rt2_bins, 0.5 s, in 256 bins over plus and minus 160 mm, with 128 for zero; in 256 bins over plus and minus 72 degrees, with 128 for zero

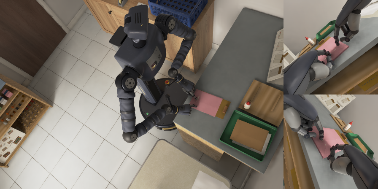R 370 -94 799, 14 12 -98, 75 63 19, 0, tips 33 78 94, 29 110 121, 5 40 64, -10 38 59, -22 37 54. L 323 29 794, 29 -5 -96, -95 12 -29, 0, tips 33 -78 94, 29 -110 121, 6 -40 64, -10 -37 59, -22 -38 54. Base. Camera 717 -478 2454, -40 18 -90, 81 53 -25

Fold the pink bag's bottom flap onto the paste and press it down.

0 128 128 128 128 128 128 255 128 128 128 129 129 128 128 128 128 128 128 128 128 128 128 140 136 154 128 130 124 255 128 128 128 129 123 127 128 128 128 128 128 128 128 128 128 128 128 128
